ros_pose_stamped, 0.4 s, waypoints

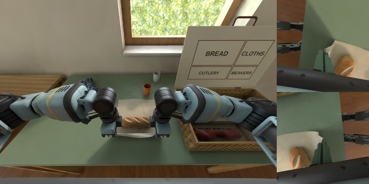R 356 -92 82, -17 -1 -99, -99 -1 17, 2. L 357 114 83, -17 1 -99, 99 2 -17, 2. Base. Head 0 45. Camera 188 0 530, 71 0 -70, 0 -100 0
right_pose: {position: {x: 0.3558, y: -0.0920, z: 0.0823}, orientation: {x: 0.709, y: -0.700, z: -0.059, w: 0.063}}
right_gripper: {position: 0.0023}
left_pose: {position: {x: 0.3569, y: 0.1139, z: 0.0825}, orientation: {x: -0.698, y: -0.711, z: 0.057, w: 0.061}}
left_gripper: {position: 0.0021}
base: {forward: 0.0000, left: 0.0000, turn_left: 0.000}
head: {pan: 0.002, tilt: 0.782}

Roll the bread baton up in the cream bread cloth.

right_pose: {position: {x: 0.3923, y: -0.0915, z: 0.0944}, orientation: {x: 0.705, y: -0.697, z: -0.089, w: 0.096}}
right_gripper: {position: 0.0053}
left_pose: {position: {x: 0.3931, y: 0.1149, z: 0.0940}, orientation: {x: -0.693, y: -0.709, z: 0.088, w: 0.092}}
left_gripper: {position: 0.0050}
base: {forward: 0.0000, left: -0.0002, turn_left: 0.000}
head: {pan: 0.002, tilt: 0.784}
